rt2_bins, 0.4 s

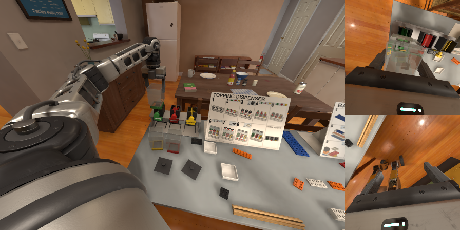R 272 -260 260, 0 0 -100, 0 -100 0, 110. L 445 533 302, 1 0 -100, 57 -82 0, 76. Base. Head 45 38. Camera 101 61 579, 56 56 -61, 71 -71 0

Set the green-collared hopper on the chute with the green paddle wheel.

0 128 128 128 128 128 128 0 137 141 121 126 113 128 103 128 128 128 128 128
